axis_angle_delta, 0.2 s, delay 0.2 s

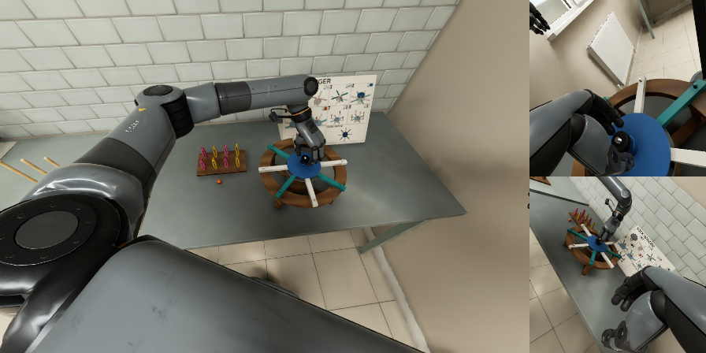R 422 -418 1151, 1 0 -100, 62 79 0, 38, tips 17 20 124, 26 74 124, 6 74 124, -13 40 67. L 574 39 963, 0 1 -100, 44 90 1, 39, tips 17 -19 123, 26 -75 124, 6 -74 124, -13 -40 64. Base. Camera 119 26 1445, 55 20 -81, 35 -94 0

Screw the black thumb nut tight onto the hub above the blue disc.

right position: -0.1 -0.1 0.1; rotation: -0.44 -0.86 -0.27 0.1; gripper: 3.8; thumb: 0.0 -0.1 0.0; index: 0.0 0.0 0.0; middle: 0.0 0.0 0.0; ring: 0.0 0.0 0.0
left position: -0.2 -0.3 0.0; rotation: -0.01 0.00 1.00 42.5; gripper: 3.6; thumb: 0.0 -0.1 0.0; index: 0.0 0.1 0.1; middle: 0.0 0.0 0.0; ring: 0.0 0.0 0.2
base: 0.0 0.0 0.0
